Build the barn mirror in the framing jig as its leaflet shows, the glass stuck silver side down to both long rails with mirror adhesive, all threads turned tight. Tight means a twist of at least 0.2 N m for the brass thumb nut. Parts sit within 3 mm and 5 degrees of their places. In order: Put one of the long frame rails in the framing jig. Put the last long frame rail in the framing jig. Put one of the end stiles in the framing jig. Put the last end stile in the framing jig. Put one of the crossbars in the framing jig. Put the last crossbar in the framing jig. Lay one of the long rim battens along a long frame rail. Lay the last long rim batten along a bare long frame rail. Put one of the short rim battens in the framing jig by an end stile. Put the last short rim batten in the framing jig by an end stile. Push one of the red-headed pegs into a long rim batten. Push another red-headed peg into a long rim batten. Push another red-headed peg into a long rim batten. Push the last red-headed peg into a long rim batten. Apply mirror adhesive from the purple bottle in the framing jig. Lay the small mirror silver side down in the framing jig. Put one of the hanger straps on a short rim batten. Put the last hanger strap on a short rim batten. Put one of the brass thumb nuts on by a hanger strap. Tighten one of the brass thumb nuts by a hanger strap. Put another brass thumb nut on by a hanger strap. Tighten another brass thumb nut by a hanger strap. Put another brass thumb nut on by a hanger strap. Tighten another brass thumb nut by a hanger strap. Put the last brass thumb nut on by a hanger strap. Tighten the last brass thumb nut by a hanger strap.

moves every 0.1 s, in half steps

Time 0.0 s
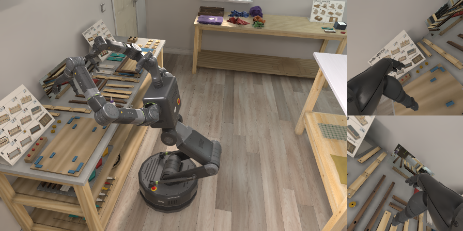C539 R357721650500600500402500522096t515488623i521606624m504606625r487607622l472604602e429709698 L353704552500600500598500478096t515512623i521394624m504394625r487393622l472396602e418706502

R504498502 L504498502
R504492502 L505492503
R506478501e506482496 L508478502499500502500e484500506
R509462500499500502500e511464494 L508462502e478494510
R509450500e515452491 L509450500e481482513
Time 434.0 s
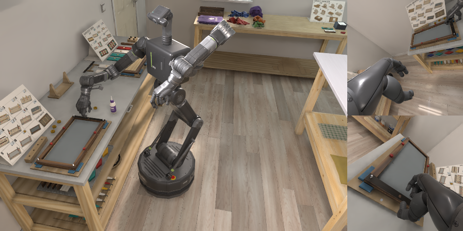C539 R361768581500600501481501402018t517524607i517571608m506543574r490540566l478539559e389739675 L487695509500600501593500536046t515484624i524423625m506423625r490460566l478461560e564622566

R481452575500518500500
R476468595501522498500
R474478605501522498500
R472484608500524500500
R472486608500524500500
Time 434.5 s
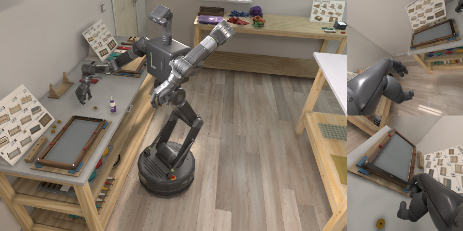C539 R356759602500600501464501407018t517524607i517571608m506543574r490540566l478539559e389737696 L487695509500600501593500536046t515484624i524423625m506423625r490460566l478461560e564623566

R473486606501524498500
R473484606501524498500
R472484604500524500500
R471484606500524500500
R473486606501524498500
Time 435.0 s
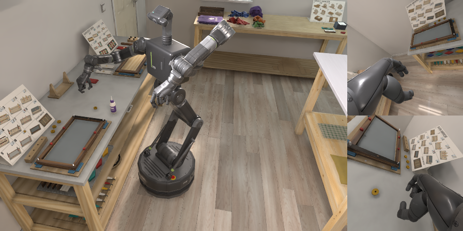C539 R348754633500600500442500419018t517524607i517571608m506543574r490540566l478539559e394729720 L487694510500600500593500536046t515484624i524423625m506423625r490460566l478461560e564623566

R473486606503526499500
R472486604502526501500e536450576
R472484604500524500500e541458565
R474484605500524500500e546480552
R472484604502524501500e548506535
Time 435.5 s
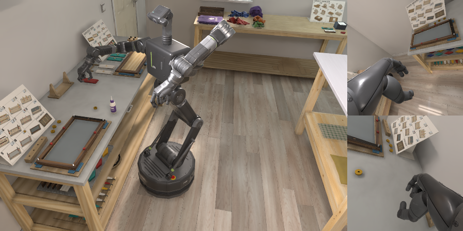C539 R341750662500600500425500434018t517524607i517571608m506543574r490540566l478539559e404718739 L487694510500600500593500536046t515484624i524423625m506423625r490460566l478461560e564622566

R471486606503524499500
R471486606503524499500
R473488606503526499500
R473488606503526499500
R471486606501524498500
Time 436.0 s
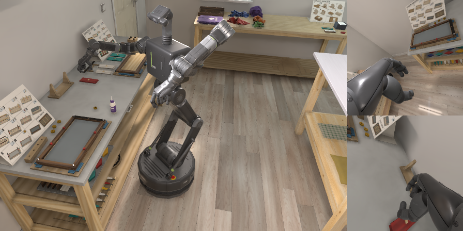C539 R334747690500600500412500452018t517524607i517571608m506543574r490540566l478539559e415724743 L487694510500600500593500536046t515484624i524423625m506423625r490460566l478461560e564622566

R472486604500524500500
R472486604502526501500
R471486606503526499500
R471486606503524499500
R472486604503524499500
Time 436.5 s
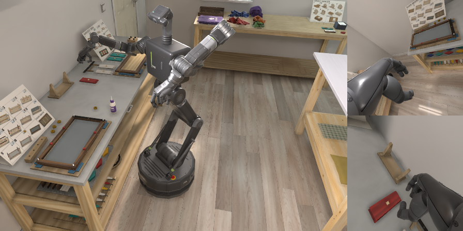C539 R327743718500600500404500473018t517524607i517571608m506543574r490540566l478539559e418725744 L487694510500600500593500536046t515484624i524423625m506423625r490460566l478461560e564622566

R472486604502526501500
R473484602502526501500e492480507
R473484602500524500500e488474508
R473482602502524501500e482470505
R473482602502526501500e479468503
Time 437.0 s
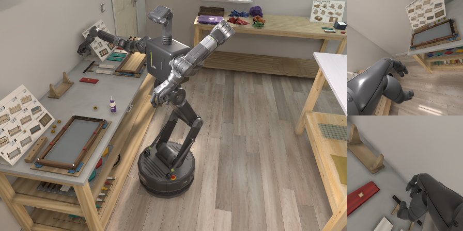C539 R320740744501600499400500493018t517524607i517571608m506543574r490540566l478539559e415719746 L487694510500600500593500536046t515484624i524423625m506423625r490460566l478461560e564622566

R473484602502526501500e475462502
R471484601502524501500
R472482599502524501500
R478486582502520501500
R483490556502514501500
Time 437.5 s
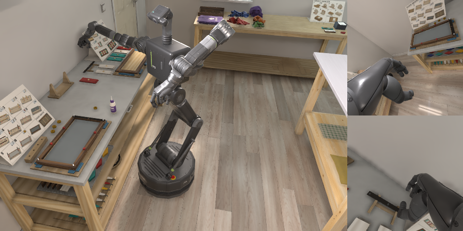C539 R313736771500600498401501515018t517524607i517571608m506543574r490540566l478539559e407707745 L487694510500600500593500536046t515484624i524423625m506423625r490460566l478461560e564622566

R491494529504508500500
hold
hold
hold
R499498497
hold
